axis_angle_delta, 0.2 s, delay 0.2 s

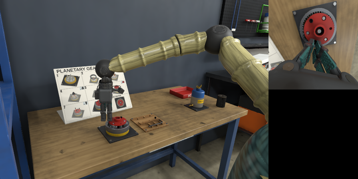R 772 18 80, -1 0 -100, -85 53 1, 8. Base. Camera 66 376 473, 77 -56 -31, -58 -81 3

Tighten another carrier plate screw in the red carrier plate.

position: 0.9 -1.2 0.0; rotation: -0.01 -0.01 -1.00 45.0; gripper: 1.8
base: 0.0 0.0 0.0
